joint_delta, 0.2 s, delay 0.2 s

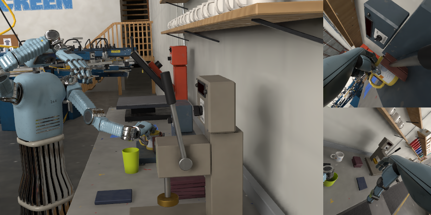R joints 106 60 -54 103 73 -96 64, 538 -81 472, 0 0 -100, 100 0 0, 108, tips 16 23 126, 25 155 127, 7 155 127, -11 156 122, -28 156 103. L joints 61 0 23 31 -87 -111 84, 539 348 106, -35 41 -84, 14 -87 -48, 0, tips 16 -85 125, 25 -101 127, 7 -101 126, -10 -65 58, -22 -63 51. Torso joints 453. Camera 1883 -1053 643, -65 73 -19, 75 66 -4

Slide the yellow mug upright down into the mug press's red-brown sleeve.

L499500500499500500501523t500515503i500486500m500486500r500501506l501502504
